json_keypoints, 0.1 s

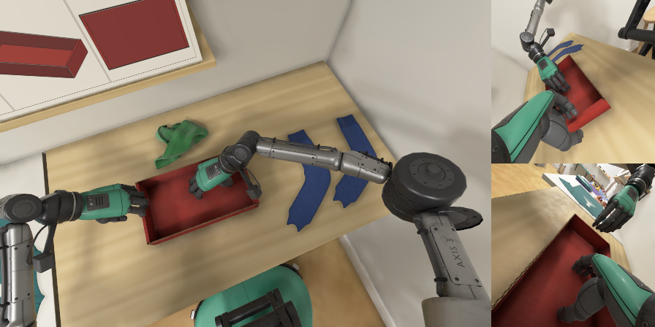R 507 -40 17, 1 1 -100, 4 100 1, 79, tips 15 0 124, 21 94 125, 4 93 125, -13 95 122, -28 95 107. L 504 178 81, 0 0 -100, 5 100 0, 29, tips 15 -25 124, 21 -69 126, 4 -69 125, -12 -69 122, -27 -71 109. Base. Camera 300 -54 676, 35 -14 -93, -38 -93 0
{"right": {"points": [505.7, -41.2, 136.8, 505.3, -89.3, 16.3, 509.5, 9.4, 17.4], "thumb": [15.1, -0.4, 124.2], "index": [21.1, 93.7, 125.0], "middle": [4.4, 93.1, 125.2], "ring": [-12.8, 94.6, 121.7], "little": [-27.7, 94.5, 107.2]}, "left": {"points": [504.7, 178.4, 200.6, 505.4, 202.9, 80.6, 503.0, 153.8, 80.6], "thumb": [15.1, -24.7, 124.2], "index": [20.6, -69.0, 125.6], "middle": [4.3, -68.7, 125.0], "ring": [-12.4, -69.3, 121.5], "little": [-27.2, -71.2, 109.4]}, "base": [0.0, 0.0, 0.000]}

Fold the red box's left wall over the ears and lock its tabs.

{"right": {"points": [505.3, -41.2, 134.9, 504.7, -89.6, 14.5, 508.7, 9.1, 15.3], "thumb": [15.6, 0.3, 124.5], "index": [21.1, 93.9, 125.0], "middle": [4.0, 93.4, 125.1], "ring": [-12.7, 95.3, 121.6], "little": [-28.1, 95.4, 106.8]}, "left": {"points": [504.5, 180.2, 189.2, 505.0, 204.8, 69.2, 502.6, 155.8, 69.2], "thumb": [15.3, -24.8, 123.5], "index": [20.6, -68.4, 125.7], "middle": [4.3, -68.4, 125.6], "ring": [-12.3, -69.3, 121.7], "little": [-27.2, -71.4, 109.4]}}
